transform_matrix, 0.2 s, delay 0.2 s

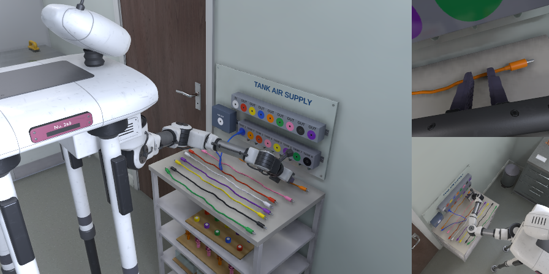R 863 -192 35, 74 -1 -68, -2 -100 0, 22. Base. Camera -256 -932 924, 59 66 -47, 75 -66 0
matrix: 0.677 -0.023 0.735 0.863 -0.019 -1.000 -0.014 -0.192 0.736 -0.004 -0.677 0.035; gripper: 0.022
base: 0.000 0.000 0.000

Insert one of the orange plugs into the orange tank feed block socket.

matrix: 0.677 -0.023 0.736 0.871 -0.018 -1.000 -0.015 -0.191 0.736 -0.003 -0.677 0.033
